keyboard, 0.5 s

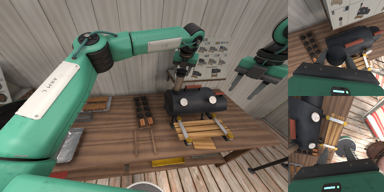R 383 239 296, 0 100 -1, 56 -1 -83, 52. L 220 268 517, 14 94 32, 92 0 -40, 57. Base. Head 6 41. Camera 675, 0 66 75, 100 0 0

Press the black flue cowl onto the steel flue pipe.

L> d1 f4 w1 x10
